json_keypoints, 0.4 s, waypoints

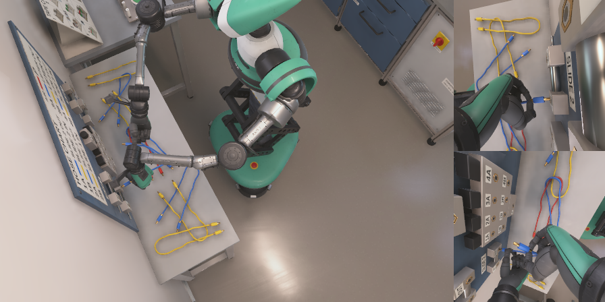R 594 69 999, 48 80 -37, 0 -42 -91, 0, tips 18 37 106, 19 52 107, 7 45 63, -10 43 56, -22 42 51. L 661 145 918, 41 -48 -77, 33 -71 62, 0, tips 18 -37 107, 19 -52 108, 7 -46 62, -10 -44 55, -22 -42 50. Base. Camera 498 672 2209, -15 -33 -93, -88 48 -2
{"right": {"points": [536.5, -26.6, 1043.1, 594.1, 73.0, 1007.8, 594.1, 64.6, 989.7], "thumb": [18.5, 37.2, 105.6], "index": [19.2, 52.2, 106.7], "middle": [6.6, 44.8, 62.6], "ring": [-10.0, 43.2, 55.8], "little": [-21.8, 41.6, 50.9]}, "left": {"points": [611.4, 202.2, 1010.9, 664.4, 137.4, 924.4, 657.9, 151.7, 912.0], "thumb": [17.9, -36.8, 106.5], "index": [18.9, -52.2, 108.3], "middle": [6.7, -45.6, 62.0], "ring": [-10.1, -43.9, 55.2], "little": [-21.9, -41.7, 50.4]}, "base": [0.0, 0.0, 0.000]}

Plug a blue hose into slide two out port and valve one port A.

{"right": {"points": [536.5, -26.6, 1043.1, 594.1, 73.1, 1007.9, 594.1, 64.7, 989.7], "thumb": [20.9, 58.2, 92.1], "index": [24.0, 32.2, 92.0], "middle": [6.6, 44.6, 62.7], "ring": [-10.2, 43.5, 55.6], "little": [-21.1, 40.8, 51.6]}, "left": {"points": [618.4, 204.4, 1015.1, 671.4, 139.5, 928.7, 664.8, 154.0, 916.1], "thumb": [18.8, -50.8, 98.5], "index": [21.9, -38.4, 99.4], "middle": [6.7, -45.7, 62.2], "ring": [-10.1, -42.9, 55.3], "little": [-21.4, -41.6, 50.7]}}
